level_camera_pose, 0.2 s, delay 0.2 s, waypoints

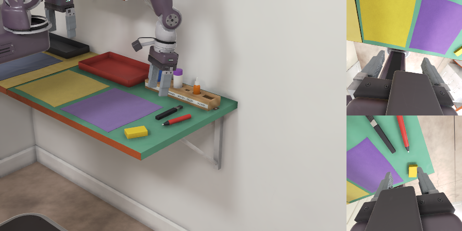R -46 637 1487, -16 99 -6, 49 3 -87, 62. L -371 513 1681, 0 100 0, 75 0 -66, 94. Base. Camera 767, 0 44 90, 100 0 0
R489659622484599494549503413062 L407628670500600500575500434094 B500500500

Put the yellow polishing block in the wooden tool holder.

R484670613461591486537502407062 B501500500
